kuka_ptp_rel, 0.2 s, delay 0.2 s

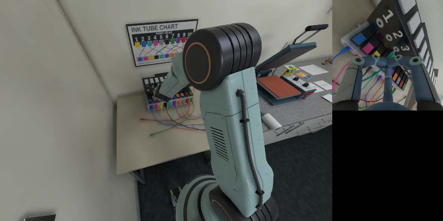R joints -13 28 113 43 -19 29, 625 90 1016, 75 -5 -66, 27 -89 37, 1, tips 0 -9 133, 5 3 131, -8 6 133. Torso joints 310. Base. Head -14 52. Camera 43 191 1556, 60 -15 -78, -25 -97 0

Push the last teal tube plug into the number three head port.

PTP_REL {A1 0.12, A2 0.57, A3 -1.11, A4 0.82, A5 0.45, A6 -0.97}
GRIP(0.0)
